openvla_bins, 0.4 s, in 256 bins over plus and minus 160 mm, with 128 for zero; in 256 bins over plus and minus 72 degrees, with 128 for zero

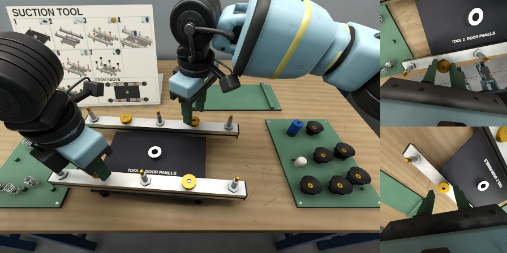R 10 -33 434, 0 65 76, -57 62 -53, 44. L -181 83 343, 1 64 77, 87 37 -32, 29. Base. Head 0 50. Camera 1282, 0 -65 -76

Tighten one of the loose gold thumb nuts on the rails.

128 138 139 128 128 128 101 128 139 140 128 128 128 0 128 128 128 128 128
